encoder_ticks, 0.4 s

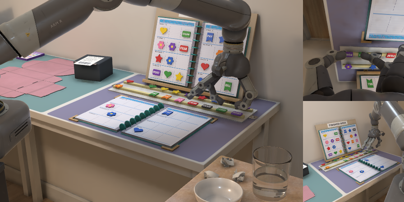R joints 53 58 -13 52 -13 85 -154, 438 -619 48, 0 3 -100, 41 91 3, 38, tips 0 -32 158, 30 125 156, 0 30 160, -30 124 157. Torso joints 723. Base. Camera -916 -667 589, 91 20 -36, 21 -98 -2
2655,2709,1905,2645,1905,3017,291,38,0,-32,158,30,125,156,0,30,160,-30,124,157,723,0,0,2048

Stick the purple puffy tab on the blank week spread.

2667,2789,1907,2523,1893,3061,283,39,0,-32,158,30,125,156,0,30,161,-30,124,157,723,0,0,2048
